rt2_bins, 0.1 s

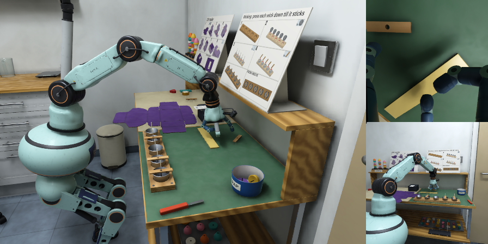R 612 -233 32, 19 1 -98, -94 -28 -18, 64, tips 0 -82 146, 16 9 108, -17 9 109. Base. Camera 255 -1170 503, 19 91 -38, 98 -21 -1

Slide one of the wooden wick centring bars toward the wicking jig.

0 131 128 125 131 129 113 141 128 128 128 128 128 128 128 128 128 128 128 128
